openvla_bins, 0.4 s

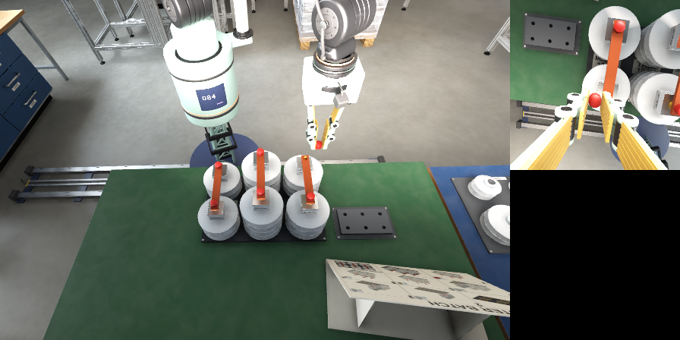R 187 -87 742, 8 58 81, -100 3 7, 21. Base. Camera 852, -6 -57 -82

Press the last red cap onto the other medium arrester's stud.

109 123 131 128 128 128 0 128 128 128
